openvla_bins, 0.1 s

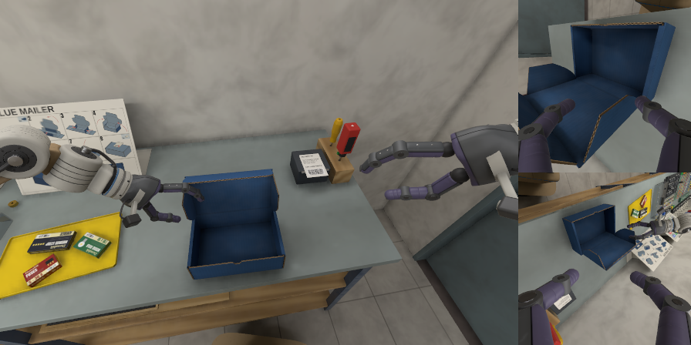R 194 14 353, -67 29 68, -70 -53 -47, 64, tips 0 -41 146, 0 40 147. L -178 88 555, 64 40 65, -72 61 33, 76, tips 0 47 146, 0 -46 147. Base. Head 6 47. Camera 1508, 0 -68 -73

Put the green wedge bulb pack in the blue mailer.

128 128 128 128 128 128 131 128 128 128 128 128 128 112 123 134 118 113 121 155 128 128 128 128 128 128 128 128 128 128 128
